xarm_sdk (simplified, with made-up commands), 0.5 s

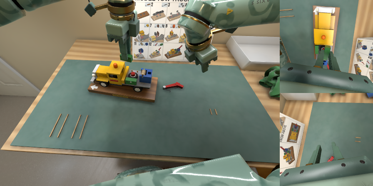R 468 -315 126, 6 -50 -86, -99 -12 0, 35. L 515 -25 181, -1 1 -100, 87 -50 -2, 16. Base. Head -10 55. Camera 165 -13 435, 57 -10 -82, -17 -98 0
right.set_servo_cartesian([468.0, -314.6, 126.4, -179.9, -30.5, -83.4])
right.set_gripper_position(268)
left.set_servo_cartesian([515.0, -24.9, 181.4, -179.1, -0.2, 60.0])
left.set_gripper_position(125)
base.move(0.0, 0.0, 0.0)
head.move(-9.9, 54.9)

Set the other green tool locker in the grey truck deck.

right.set_servo_cartesian([467.9, -314.4, 126.4, -179.9, -30.5, -83.4])
left.set_servo_cartesian([523.2, -57.4, 129.9, -180.0, 0.2, 69.2])
left.set_gripper_position(1)
